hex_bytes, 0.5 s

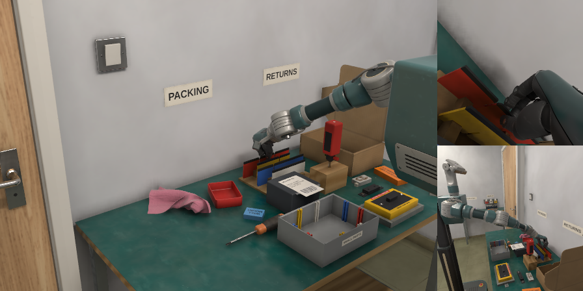R 163 653 1478, 20 92 34, -60 -16 78, 0, tips 15 38 124, 22 52 125, 4 52 124, -10 40 66, -21 39 60. Base. Camera 721, 0 38 92, 100 0 0

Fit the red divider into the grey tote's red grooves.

6FA86B568800800800FFF800800800800800800800800800800800800800800800800800800
